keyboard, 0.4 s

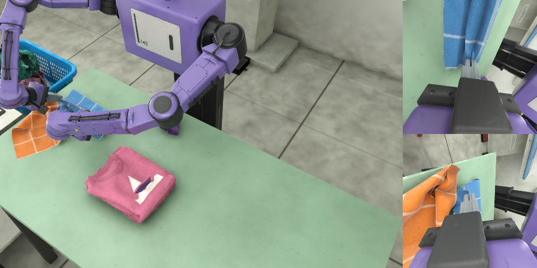R -553 987 1026, 41 66 63, 36 -75 55, 2. L -360 1000 894, 39 69 61, 37 -72 58, 2. Base. Camera 1835, 0 76 65, 100 0 0

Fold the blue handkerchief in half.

R> a1 f3 s2 i1 l1 x2 L> a2 f4 s1 x2
